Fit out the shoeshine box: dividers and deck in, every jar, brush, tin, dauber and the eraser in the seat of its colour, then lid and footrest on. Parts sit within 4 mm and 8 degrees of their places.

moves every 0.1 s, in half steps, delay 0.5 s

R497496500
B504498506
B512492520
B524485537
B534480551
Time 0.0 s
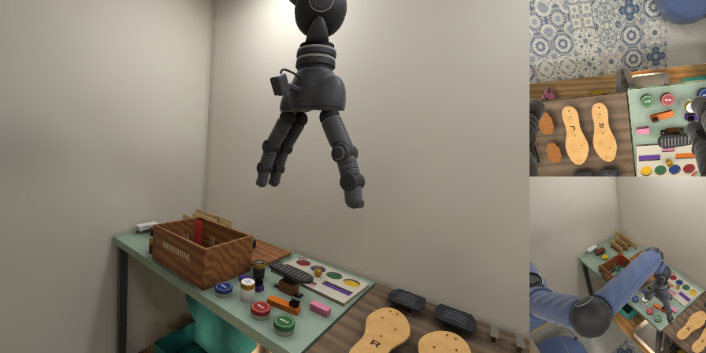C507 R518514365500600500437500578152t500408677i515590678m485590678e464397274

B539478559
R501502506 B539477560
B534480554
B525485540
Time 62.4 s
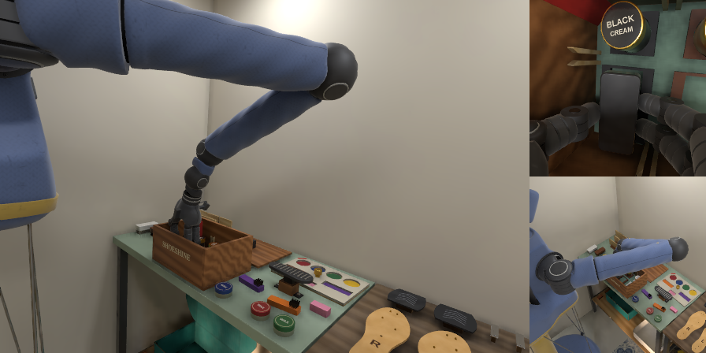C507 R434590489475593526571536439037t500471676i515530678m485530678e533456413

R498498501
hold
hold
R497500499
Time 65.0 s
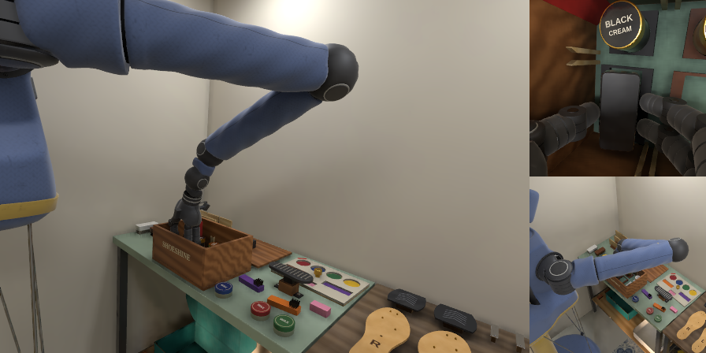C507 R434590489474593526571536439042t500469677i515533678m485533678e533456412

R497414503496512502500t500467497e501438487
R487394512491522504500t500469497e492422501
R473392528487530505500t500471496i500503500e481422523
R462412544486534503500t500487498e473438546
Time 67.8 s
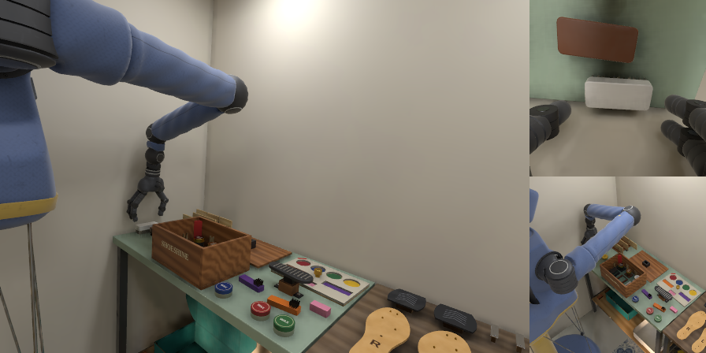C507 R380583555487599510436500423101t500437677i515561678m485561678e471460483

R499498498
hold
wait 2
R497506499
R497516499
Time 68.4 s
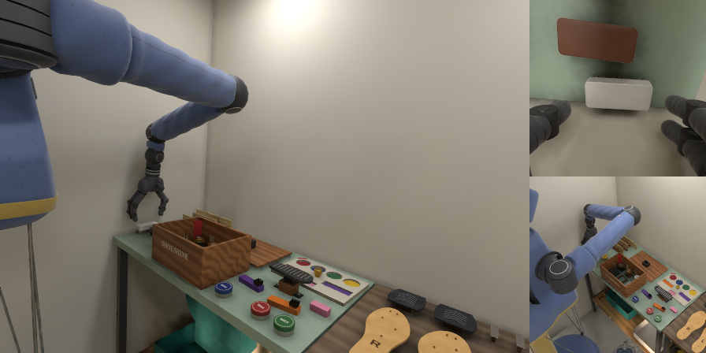C507 R380583555487599511436500423101t500437677i515561678m485561678e471460483

R497528499
R499536498
R499534498
R499526498
R499520498
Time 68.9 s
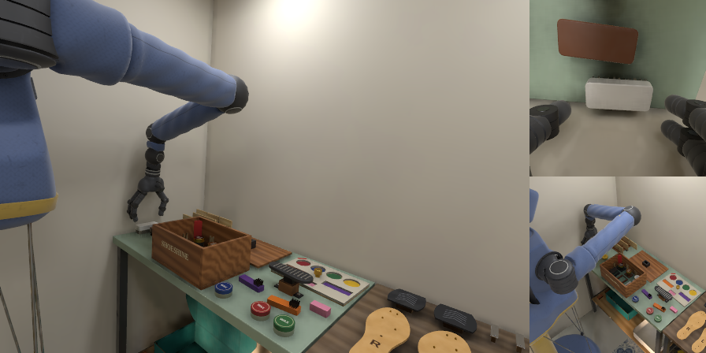C507 R380584554487599511436500423101t500437677i515561678m485561678e471460483

R497516499
hold
R497500499
Ri500496500m500497500
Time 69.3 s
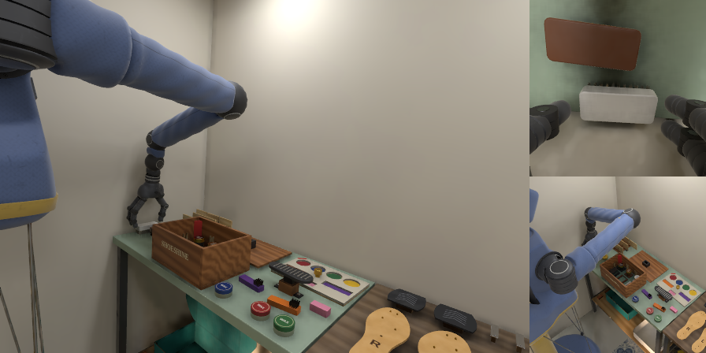C507 R380591554487599511436500423101t500437677i515561678m485561678e470465483

Rt500508500i500489500m500489500
Rt500509500i500489500m500489500
Rt500510500i500495500m500490500
Rt500496500i500500499m500500499
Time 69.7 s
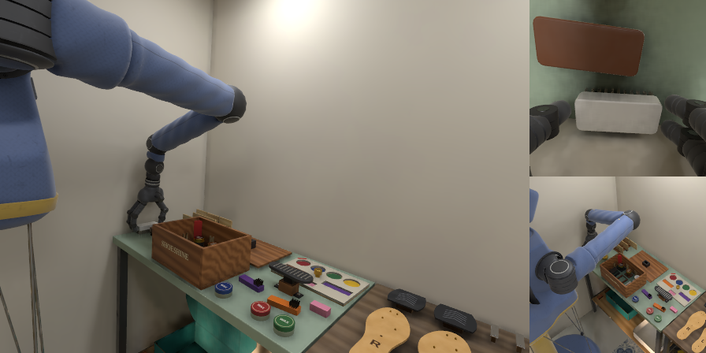C507 R380594554487599511436500423101t500437677i515561678m485561678e470468483

Rt500499500i500497500m500498500
Rt500504500i500494500m500495500
Rt500509500i500492500m500492500
hold
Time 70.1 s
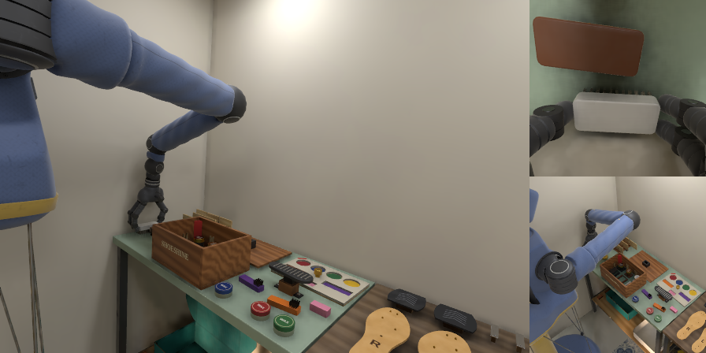C507 R380594554487599511436500423087t500443677i515553678m485552678e470468483

Rt500511499i500491499m500491499
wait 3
R499486498
R498472496
R504450488e516464491
R511434474500496500500
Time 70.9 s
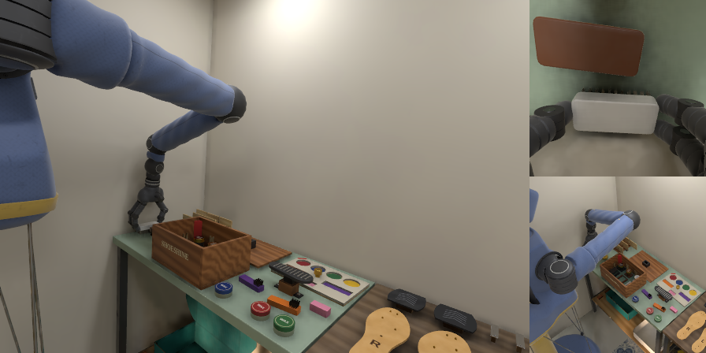C507 R380594554487599511436500423085t500442676i515550678m485550678e470468483

R525432451500486500500
R537448426497474499500
R548468411497460499500
R552492405498452501500e568472450
R551518403498450501500e566490449
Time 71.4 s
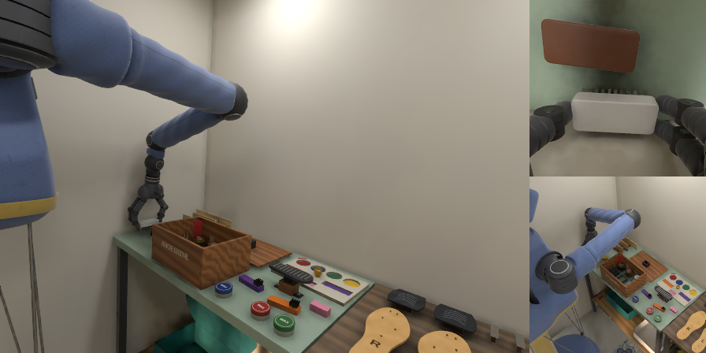C507 R381589553487599511436500423085t500442676i515550678m485550678e471464482

R548536407498454501500e553502456
R536550425498468501500e544522465
R527554446498482501500e530530477
R514552466
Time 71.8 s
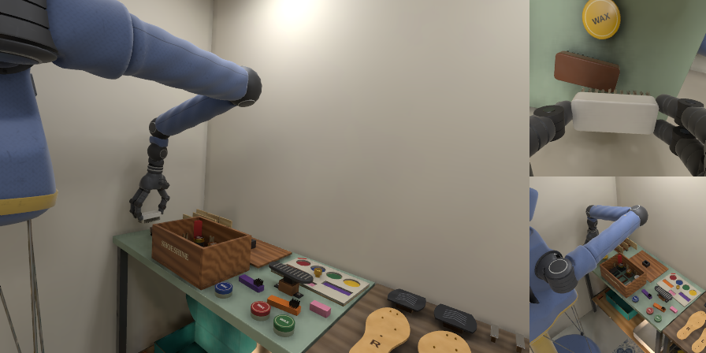C507 R390578537485599508455500411085t500442676i515550678m485550678e487452472

R506528489
R498522494
R496508500
R498504501
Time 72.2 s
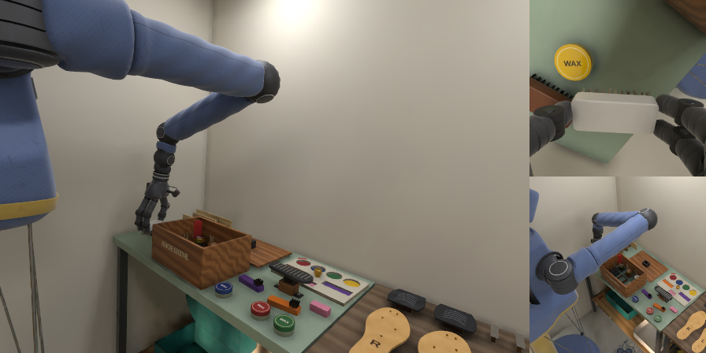C507 R399587519483598504481500402085t500442676i515550678m485550678e496456465

R497504499
hold
hold
hold
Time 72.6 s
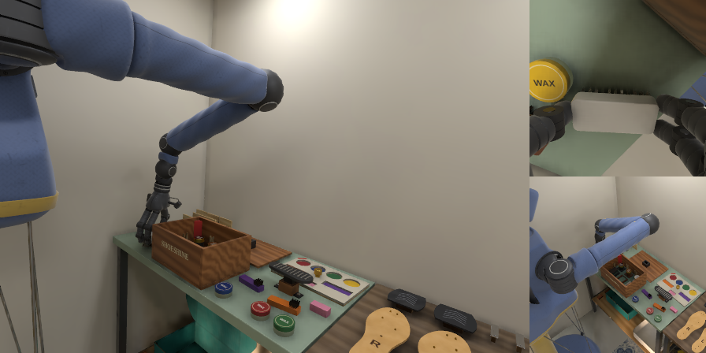C507 R401593516483598503483499402085t500442676i515550678m485550678e497459464

Rt500505500i500496500m500496500
Rt500501500i500499500m500499500
Rt500499500i500502500m500502500
R498498501t500497500i500503500m500503500
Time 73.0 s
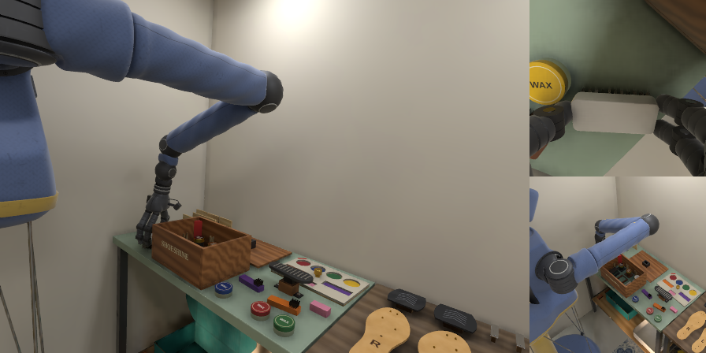C507 R401594516483598503483500402085t500442676i515550678m485550678e497460464

Rt500496500i500504500m500504500
Rt500496500i500507500m500507500
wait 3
Rt500502500
R497492499t500503500
R497482499
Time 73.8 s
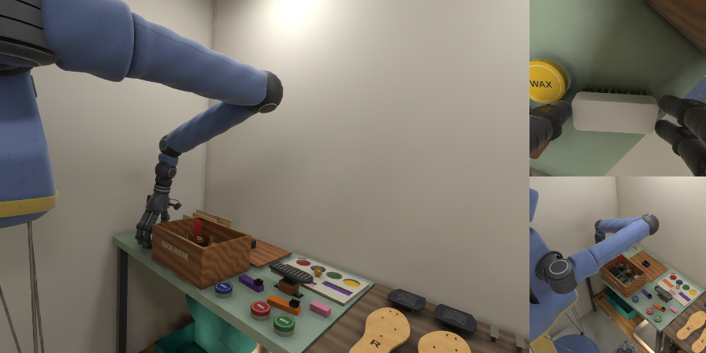C507 R401594516483598503483500402095t500438676i515555678m485555678e497460464

R497470499499504498500
R497458499498512496500
R496458500495528493500
R496468502491550489500
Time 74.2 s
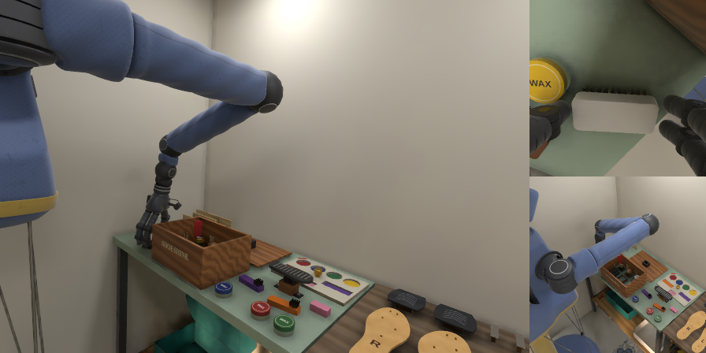C507 R401594516483598503483500402099t500437676i515558678m485559678e497460464

R496478502489564485500e466488527
R496482500491568482500
R496482500492570482500t500508500i500492500m500492500
R496480500495570483500t500512500i500488500m500488500
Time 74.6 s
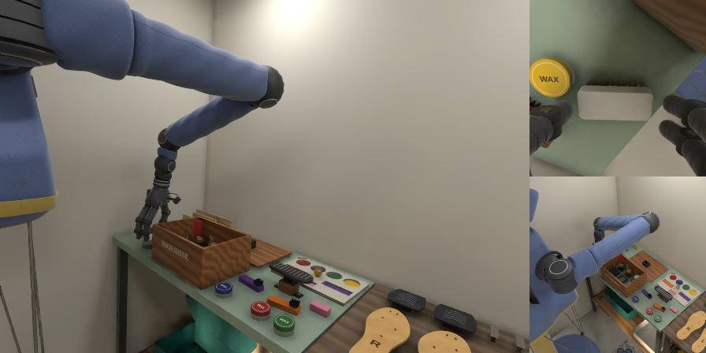C507 R401586516485599503473499404097t500439676i515558678m485559678e497455464

R496486500497570482500i500488500m500488500e452476535
R494486500499570481500t500510500i500488500m500488500e442454539
R493490503503570481500t500511500i500488500m500488500e431448542
R492500501505568481500t500510500i500495500m500495500e432462539
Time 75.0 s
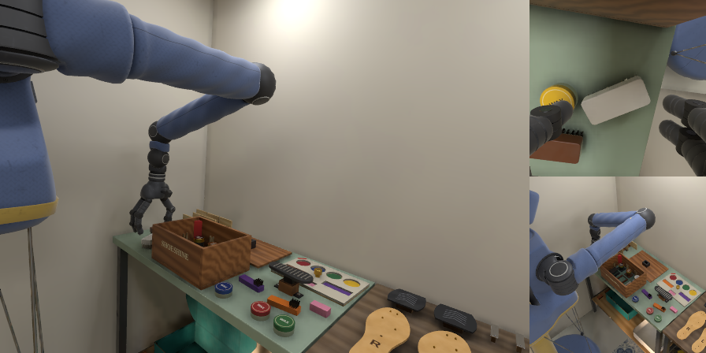C507 R401583516496600501435498424096t500440676i515558678m485559678e491453468

R494504502506562482500t500505500i500495500m500495500e432464534
R494510500505554485500t500501500i500499500m500498500e437470530
R494510502506540489500t500503499i500495499m500495499e453486522
R494510502503524492500t500502500i500499500m500499500
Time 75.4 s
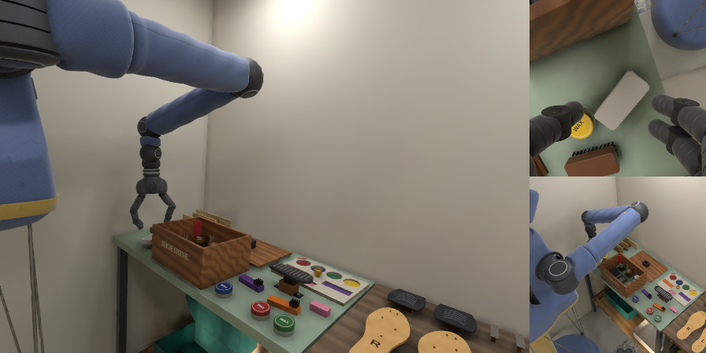C507 R400580517510599498404509472064t500455676i515542678m485542678e478445478

R498508501503512497500t500505499i500496499m500497499
Rt500500501i500501500m500501500
R499498498500500500500
Ri500501501
